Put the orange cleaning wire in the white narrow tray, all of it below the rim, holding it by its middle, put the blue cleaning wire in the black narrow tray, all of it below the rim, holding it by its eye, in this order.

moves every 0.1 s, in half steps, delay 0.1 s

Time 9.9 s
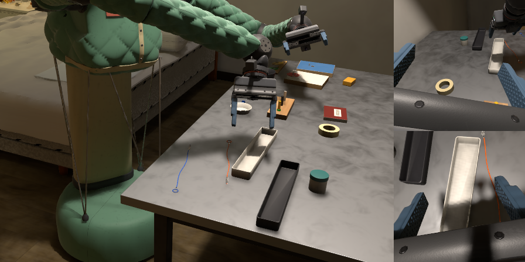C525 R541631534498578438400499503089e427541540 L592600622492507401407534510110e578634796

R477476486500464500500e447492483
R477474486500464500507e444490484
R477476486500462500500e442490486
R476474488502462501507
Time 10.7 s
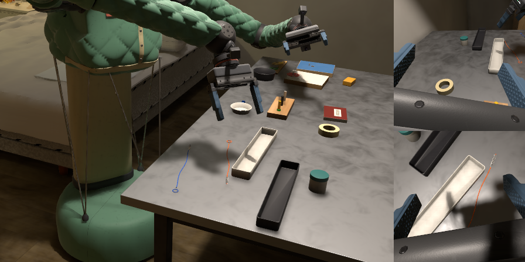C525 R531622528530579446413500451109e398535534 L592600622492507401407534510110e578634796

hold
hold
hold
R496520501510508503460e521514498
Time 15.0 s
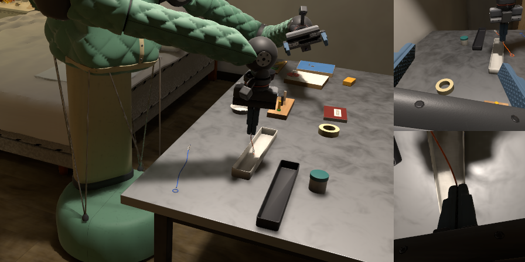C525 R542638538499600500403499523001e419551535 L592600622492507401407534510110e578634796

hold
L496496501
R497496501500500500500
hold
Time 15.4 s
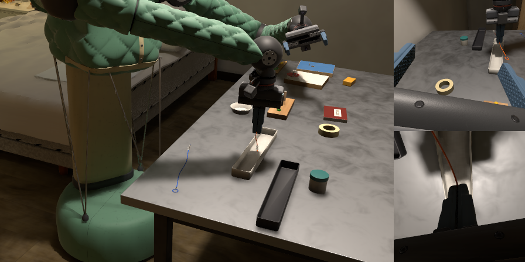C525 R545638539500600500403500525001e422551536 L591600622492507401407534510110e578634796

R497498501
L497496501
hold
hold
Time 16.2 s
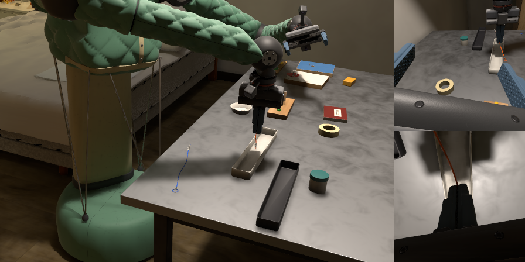C525 R545638540500600500403500525001e422551536 L592600622492507401407534510110e578634796

hold
hold
hold
hold
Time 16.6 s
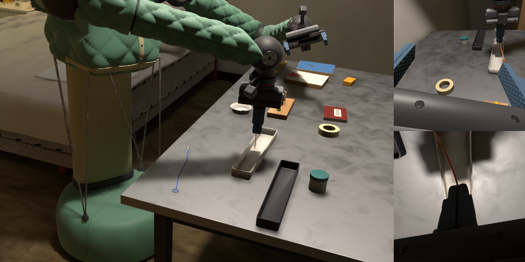C525 R545638540500600500403500525001e422551536 L592600622492507401407534510110e578634796

hold
hold
hold
hold
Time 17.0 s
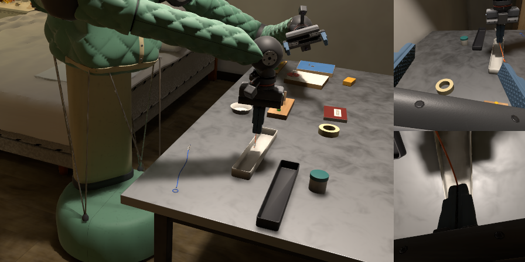C525 R545638540500600500403500525001e422551536 L592600622492507401407534510110e578634796

hold
R500500500500516500500
R500504500500532500500
R500508500500538500500
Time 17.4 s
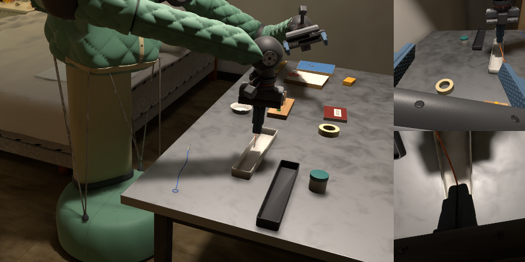C525 R545638539500600500404500529001e422551536 L592600622492507401407534510110e578634796

R498512499500534500500
R497530501500522500500
R496548501 L496496501
R496552501
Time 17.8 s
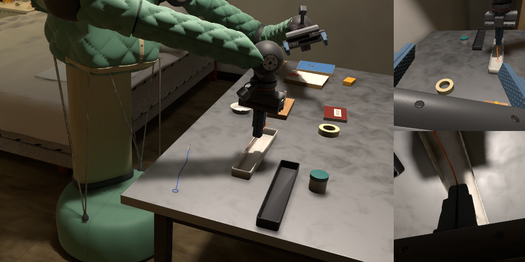C525 R546642539500600500414500550001e423552537 L592600622492507401407534510110e578634796

R498546499
R498530499
R496520501
R496510501
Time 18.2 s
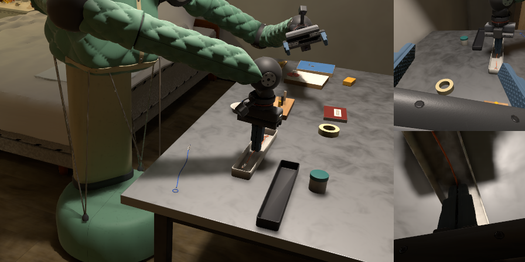C525 R546652539500600500414500551001e425558537 L592600622492507401407534510110e578634796

R497502501
hold
hold
hold
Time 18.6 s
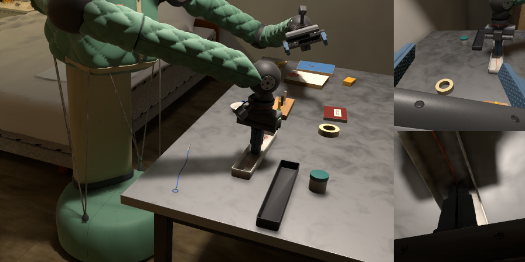C525 R546654539500600500414500551001e425559536 L592600622492507401407534510110e578634796

hold
R497496501500500500510
hold
hold
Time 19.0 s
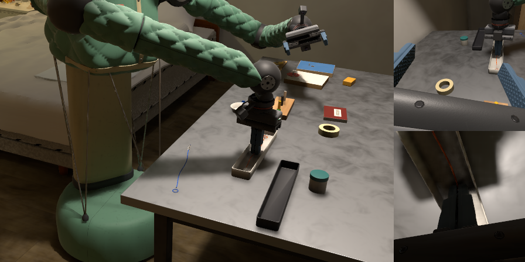C525 R546654539500600500414500551004e425559536 L592600622492507401407534510110e578634796

hold
hold
R497480501
R496456499500500500506
R490428493496498501500
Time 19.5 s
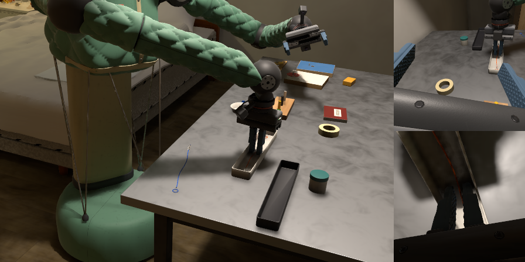C525 R546654539499600500414500551011e425558537 L592600622492507401407534510110e578634796

R480414485491494501512
R460424466486492504500e479446502
R436454444481488507507
R420478427476486509500
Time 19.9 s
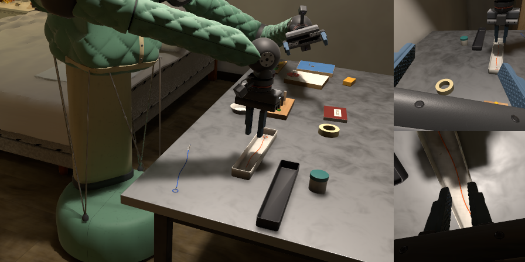C525 R541638536498600494412501548023e420547536 L592600622492507401407534510110e578634796

R414492420474486509500
R414496420472484510500
R412496420471482512500
R415494423469482511500e459476497
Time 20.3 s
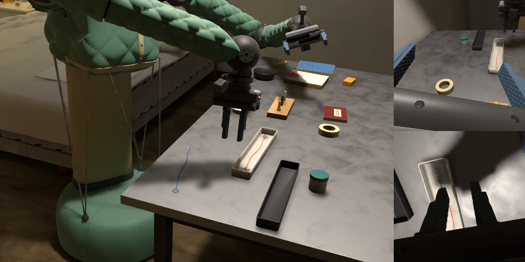C525 R524636519494597475407504537030e407540534 L592600622492507401407534510110e578634796

R413496422470484509500e459478497
R415496423472484510500e457484497
R415496423474484511500e455490496
R420506427474486509500e447522488
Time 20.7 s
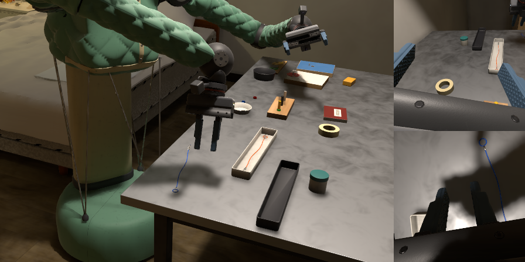C525 R507635503491589454403503524030e395534533 L592600622492507401407534510110e578634796

R431520438479488506500e451546482
R447538454484492505500e471550485
R470548474488494505500e488560486
R487550489491496503500e502566486
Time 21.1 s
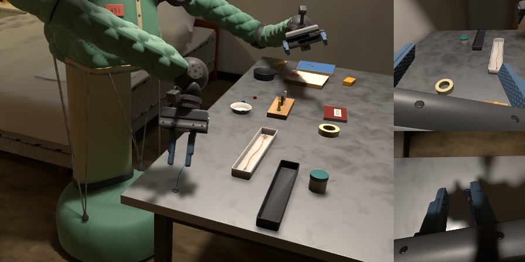C525 R493639489491580441401501515030e384539531 L591600622492507401407534510110e578634796

R495542496e509552490
R497522501
hold
hold
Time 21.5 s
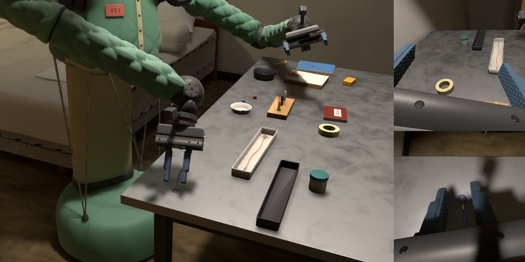C525 R491648488491578438401500514030e383548529 L592600622492507401407534510110e578634796

hold
hold
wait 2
R500498500
hold
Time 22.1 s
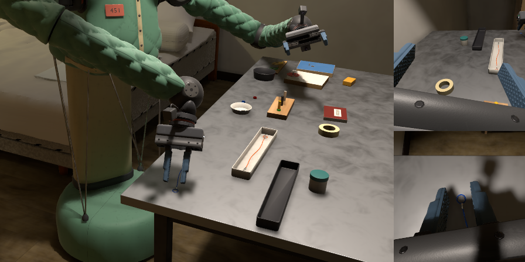C525 R491648488491578437401500514030e383548529 L592600622492507401407534510110e578634796

R499498502
hold
hold
R498510499
R498522499
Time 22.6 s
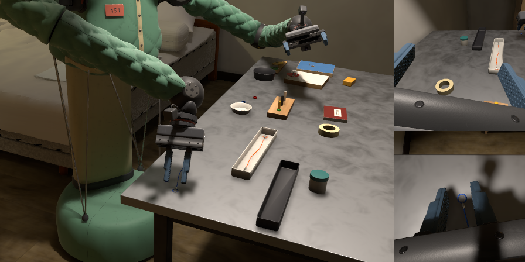C525 R492649488491578437401500514030e383548529 L592600622492507401407534510110e578634796

R498526499
R498518499
R497510501
hold
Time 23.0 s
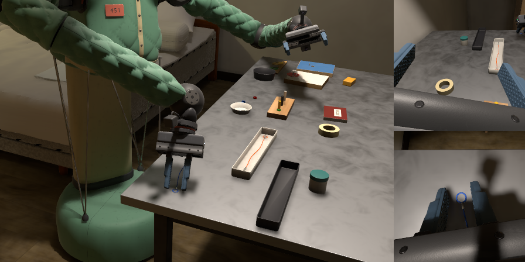C525 R492653488491578438401500514030e384551529 L592600622492507401407534510110e578634796

hold
R497498501500500500470
hold
hold
hold
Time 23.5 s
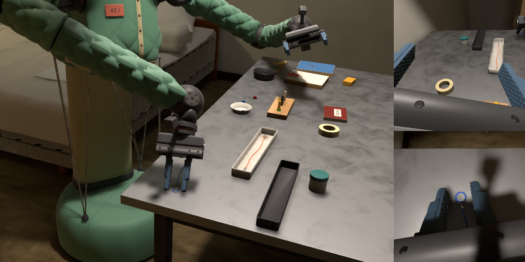C525 R492654488491577437401500514027e384552529 L592600622492507401407534510110e578634796

hold
hold
R498496499
R498488499
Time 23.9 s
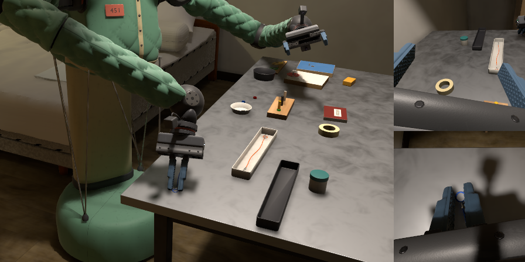C525 R492654488491577437401500514014e384552529 L592600622492507401407534510110e578634796

R497478501
R497456501e503480503
R497436501e496470505
R500416500e496462507
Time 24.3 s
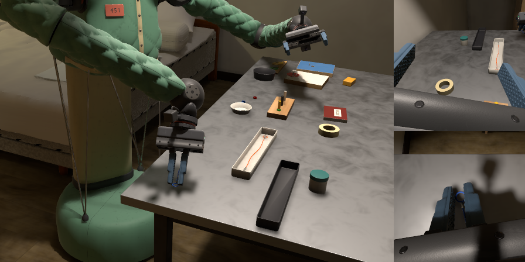C525 R492648488491577437401500514014e383549529 L592600622492507401407534510110e578634796

R501404498e498462508
R508398494500502500500e503458509
R518410489500504500500e520468509
R539424477500506500500e546478508
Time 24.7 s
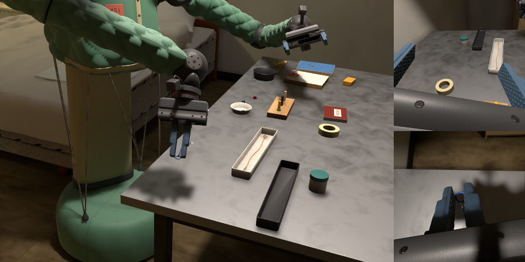C525 R493629487491578437401500514014e381539531 L591600622492507401407534510110e578634796

R558442468500508500500
R574468458500510500500
R583488455500510500500
R588502452498510499500
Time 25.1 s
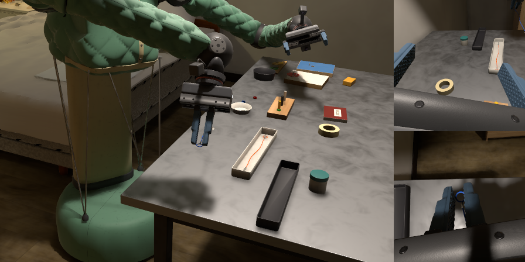C525 R507619479487578439402499521014e392536532 L592600622492507401407534510110e578634796

R587506452498512499500e624540518
R587508452498512499500e628542526
R583508455498510499500
R576508459498508499500
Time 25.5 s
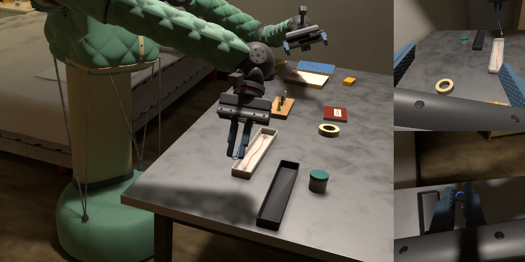C525 R526621469481578440404499529014e415542536 L592600622492507401407534510110e578634796

R566506462499508497500 L496496501
R554504469499506497500
R541504477498504499500
R526502485
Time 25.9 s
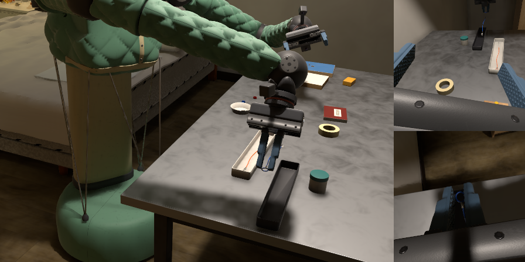C525 R540623462478578442406499534014e435551542 L592600622492507401407534510110e578634796

R513498492
hold
R498498499
hold
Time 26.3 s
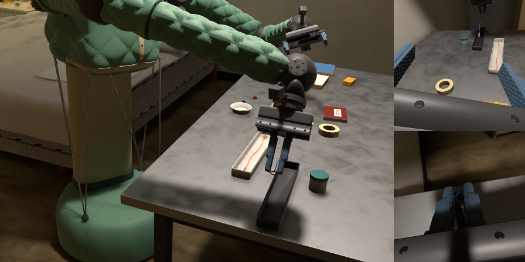C525 R543623460478578441406499535014e441554544 L592600622492507401407534510110e578634796

hold
hold
hold
R493496502
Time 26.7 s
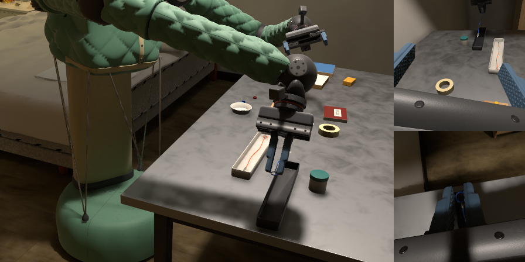C525 R543623460478578441406499535014e441554544 L592600622492507401407534510110e578634796

hold
R494496500
hold
hold
hold
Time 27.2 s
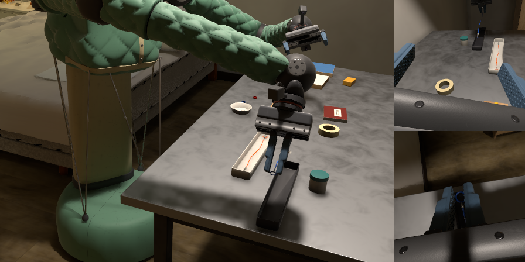C525 R542623460478578441406499535014e440554544 L592600622492507401407534510110e578634796

R497518501
R497540501
R497564501
R499574502
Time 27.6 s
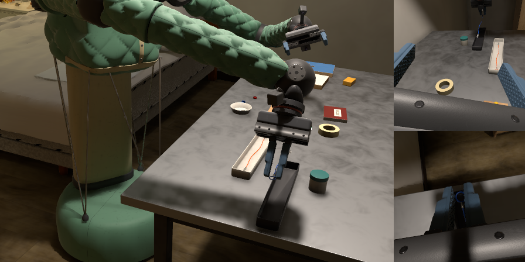C525 R542628460478578441406499535014e441557544 L592600622492507401407534510110e578634796

R497576501
R497566501498500499500
R496556501
R495546503
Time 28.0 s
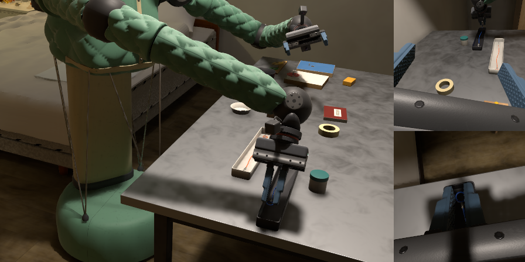C525 R543643460478578441406499535014e443566545 L592600622492507401407534510110e578634796

R496534501
R497522501
R497508501
hold
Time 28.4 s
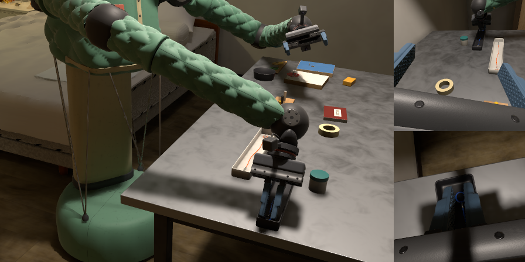C525 R543652460478577441406500535014e445571545 L592600622492507401407534510110e578634796

hold
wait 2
R497498501500500500510
R497498503500500500504
R497482503
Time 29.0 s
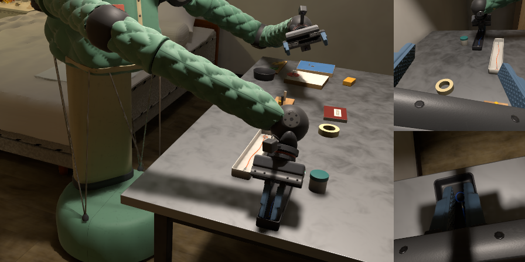C525 R543652460478577441406500535014e445571545 L592600622492507401407534510110e578634796

R497456501
R495428503501494498523
R491406508501484498500
R482396517503476499533e452430481
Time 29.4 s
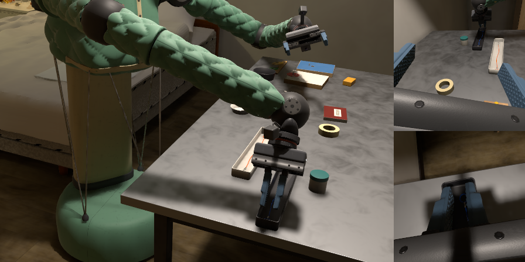C525 R543645460479578440406500533018e442566544 L592600622492507401407534510110e578634796

R476400530502468501500
R471416537502468501500
R471434537503474499500
R473450531503484499500
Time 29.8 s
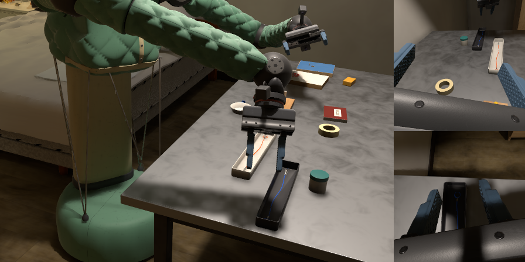C525 R538623467493578438401500511051e426549538 L591600622492507401407534510110e578634796

R477462526502492501500
R484474518
hold
R495496503 L497496503
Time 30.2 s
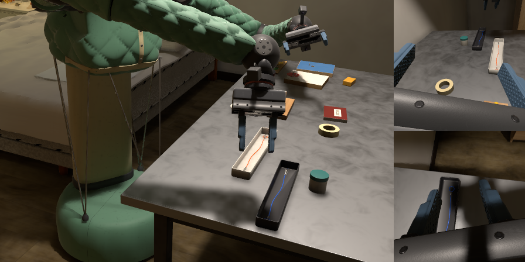C525 R534617471497578438400500505051e417542537 L592600622492507401407534510110e578634796

hold
L497496501
hold
R497496501
R499496502
hold
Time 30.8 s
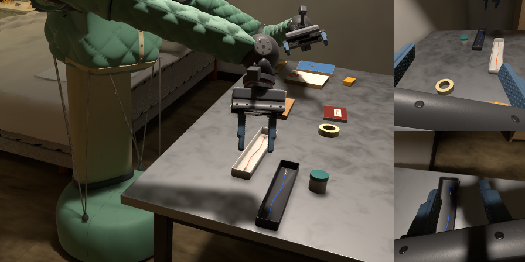C525 R534617471496579438400500505051e417542536 L592600622492507401407534510110e578634796

hold
hold
L496496501
hold
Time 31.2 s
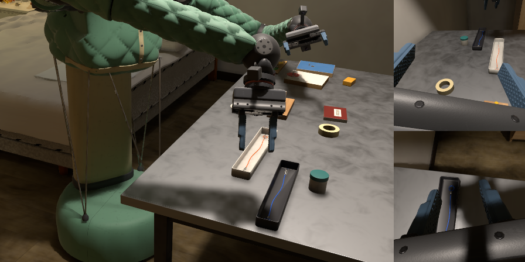C525 R535617471496579438400500505051e417542537 L592600622492507401407534510110e578634796

hold
hold
hold
hold
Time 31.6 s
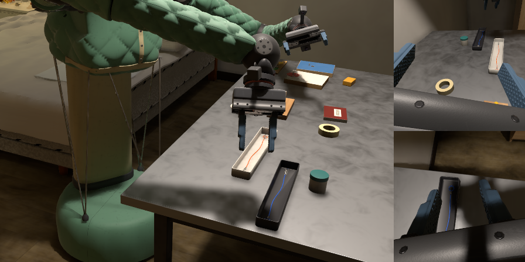C525 R535617471496579438400500505051e417542537 L592600622492507401407534510110e578634796

done
